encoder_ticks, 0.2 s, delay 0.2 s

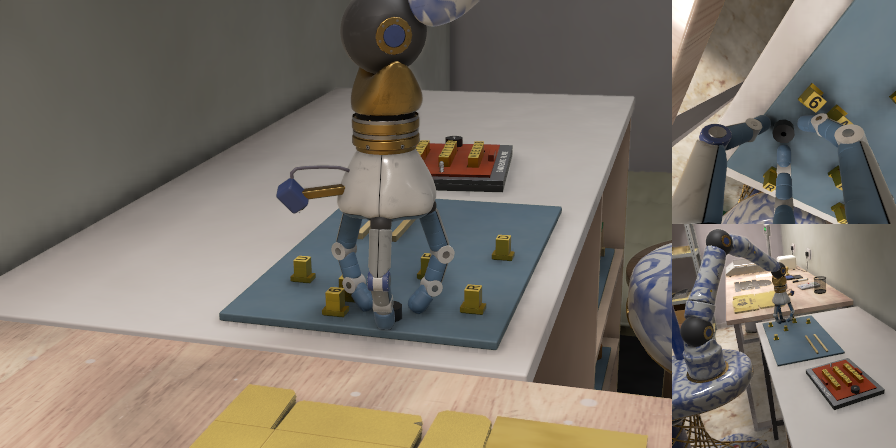R joints -53 31 -18 96 11 55 113, 429 309 24, 0 0 -100, 14 -99 0, 37, tips 0 -26 147, 23 13 147, -23 14 147. Torso joints 462. Base. Camera 165 1185 395, 32 -90 -31, -94 -33 -3
1440,2399,1842,3144,2177,2669,3336,37,0,-26,147,23,13,147,-23,14,147,462,0,0,2048

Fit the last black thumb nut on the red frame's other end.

1440,2399,1842,3144,2177,2668,3336,20,0,-20,147,16,9,147,-15,9,147,462,0,0,2048
